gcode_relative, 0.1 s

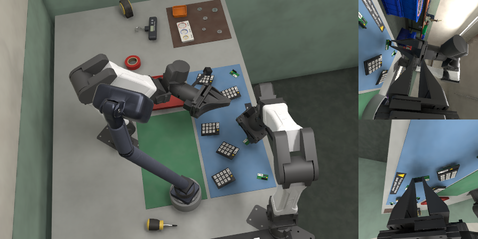R 276 -94 40, 6 44 -89, -97 22 4, 17. L 303 23 145, 5 -98 -19, 4 -18 98, 15. Camera -444 -389 1316, 43 36 -83, 54 -84 -8

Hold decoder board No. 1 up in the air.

T1 G91 G1 X-3.5 Y2.0 Z15.9 A3.0 B0.4 C1.1 S7.3
T2 G91 G1 X-6.3 Y-8.7 Z-5.4 A0.4 B0.6 C-1.6 S15.2
